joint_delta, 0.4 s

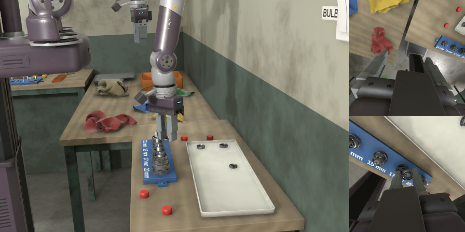R joints -2 62 8 122 0 -13 -34, 344 -180 95, 1 0 -100, 58 -81 1, 28. L joints 11 3 31 112 0 33 -11, 361 249 332, 0 0 -100, 0 -100 0, 94. Torso joints 920. Base. Camera 82 -1241 473, 25 93 -28, 96 -27 -4

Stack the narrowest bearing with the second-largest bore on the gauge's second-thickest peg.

R488504525522496452515489 L500500500500500500499500 B500500500
